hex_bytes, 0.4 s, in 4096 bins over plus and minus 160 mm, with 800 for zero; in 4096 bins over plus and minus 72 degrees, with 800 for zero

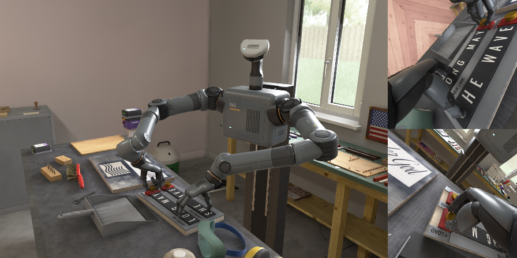R -177 620 1308, 0 100 0, 87 0 49, 22, tips 17 27 123, 25 66 124, 6 65 125, -13 40 67. L 8 630 1125, -2 100 -1, 99 2 16, 96, tips 18 9 122, 29 -106 123, 6 -107 124, -18 -107 121. Base. Camera 674, 0 27 96, 100 -1 0

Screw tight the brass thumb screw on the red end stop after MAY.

800800800800800800F2D80B8327ED8037FD7F88007D37EC8008007D8800800800800800800000800800800800800800800800800800800800800800800
